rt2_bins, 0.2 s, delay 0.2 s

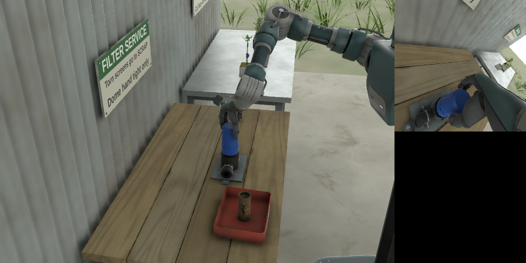R 557 -91 157, -1 0 -100, 36 -93 -1, 65, tips 15 7 125, 24 86 126, 6 87 126, -9 40 65, -22 39 59. Camera 699 1223 898, -2 -87 -49, -100 3 -2

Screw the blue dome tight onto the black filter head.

0 128 129 128 128 128 218 82 128 128 128 128 128 128 128 128 128 128 128 128 128 128 128
